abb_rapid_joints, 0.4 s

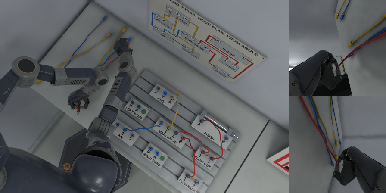R joints -28 29 45 50 34 -31 -123, 657 -119 26, 64 -26 -72, 43 90 6, 2, tips 18 35 106, 19 58 108, 6 45 63, -10 43 56, -22 42 51. L joints -14 58 -109 42 101 -106 142, 278 33 35, -70 -9 -70, 12 -99 0, 2, tips 18 -34 106, 18 -58 108, 6 -45 62, -10 -43 55, -22 -42 51. Torso joints 718. Base. Camera 172 -317 1237, 20 4 -98, 22 -98 0
T_ROB_R: MoveAbsJ [-27.9,29.3,44.5,49.9,33.8,-30.9,-122.8], vmax, fine, tool0;
T_ROB_R: g_MoveTo 2.0;
T_ROB_R: Set_thumb [18.0,34.7,106.1];
T_ROB_R: Set_index [18.6,58.2,108.3];
T_ROB_R: Set_middle [6.3,45.3,62.7];
T_ROB_R: Set_ring [-10.1,43.3,55.6];
T_ROB_R: Set_little [-21.8,41.8,50.8];
T_ROB_L: MoveAbsJ [-13.5,58.0,-109.4,41.9,100.8,-106.1,141.5], vmax, fine, tool0;
T_ROB_L: g_MoveTo 2.4;
T_ROB_L: Set_thumb [17.7,-34.4,105.7];
T_ROB_L: Set_index [18.3,-58.2,108.1];
T_ROB_L: Set_middle [6.1,-45.4,62.3];
T_ROB_L: Set_ring [-9.9,-43.4,55.5];
T_ROB_L: Set_little [-21.9,-42.2,50.8];
Set_torso [718.4];
Set_base [0.0,0.0,0.0];

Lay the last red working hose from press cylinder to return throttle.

T_ROB_R: MoveAbsJ [-36.3,23.4,51.0,63.9,35.4,-34.4,-103.7], vmax, fine, tool0;
T_ROB_R: g_MoveTo 0.0;
T_ROB_R: Set_thumb [17.9,40.6,103.2];
T_ROB_R: Set_index [20.0,50.3,104.3];
T_ROB_R: Set_middle [6.3,44.5,63.2];
T_ROB_R: Set_ring [-10.2,43.6,55.4];
T_ROB_R: Set_little [-21.4,41.8,50.8];
T_ROB_L: MoveAbsJ [-6.0,64.0,-111.0,65.2,95.2,-101.6,156.0], vmax, fine, tool0;
T_ROB_L: g_MoveTo 0.0;
T_ROB_L: Set_thumb [17.7,-37.2,104.8];
T_ROB_L: Set_index [19.3,-53.9,105.0];
T_ROB_L: Set_middle [6.2,-45.4,62.3];
T_ROB_L: Set_ring [-10.0,-43.7,55.3];
T_ROB_L: Set_little [-21.6,-42.1,50.8];
Set_base [0.0,0.1,0.0];
